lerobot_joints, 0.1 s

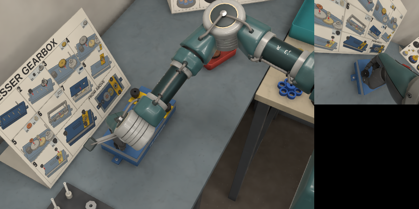R joints 93 14 -113 94 59 -86 124, 568 8 71, 1 1 -100, 80 -61 0, 10, tips 10 29 123, 16 63 125, 7 45 63, -11 43 56, -22 42 51. Torso joints 726. Base. Camera 171 487 1043, 30 -53 -79, -87 -50 0
{"j1.pos": 93.5, "j2.pos": 13.9, "j3.pos": -113.0, "j4.pos": 94.0, "j5.pos": 58.6, "j6.pos": -86.4, "j7.pos": 124.4, "grip.pos": 11, "thumb_x.pos": 10.1, "thumb_y.pos": 28.7, "thumb_z.pos": 123.4, "index_x.pos": 15.9, "index_y.pos": 62.7, "index_z.pos": 124.9, "middle_x.pos": 6.7, "middle_y.pos": 45.2, "middle_z.pos": 63.0, "ring_x.pos": -10.6, "ring_y.pos": 42.6, "ring_z.pos": 55.7, "little_x.pos": -22.1, "little_y.pos": 41.6, "little_z.pos": 51.2, "t1.pos": 725.6, "forward.pos": 0.0, "left.pos": 0.0, "turn_left.pos": 0.0}

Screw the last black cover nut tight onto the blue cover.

{"j1.pos": 93.4, "j2.pos": 13.8, "j3.pos": -112.9, "j4.pos": 93.9, "j5.pos": 58.8, "j6.pos": -86.7, "j7.pos": 124.7, "grip.pos": 0, "thumb_x.pos": 12.5, "thumb_y.pos": 37.7, "thumb_z.pos": 120.9, "index_x.pos": 17.5, "index_y.pos": 54.2, "index_z.pos": 122.0, "middle_x.pos": 6.7, "middle_y.pos": 44.8, "middle_z.pos": 63.3, "ring_x.pos": -10.8, "ring_y.pos": 42.9, "ring_z.pos": 55.2, "little_x.pos": -21.3, "little_y.pos": 40.7, "little_z.pos": 51.9, "t1.pos": 725.7, "forward.pos": 0.0, "left.pos": 0.0, "turn_left.pos": 0.0}
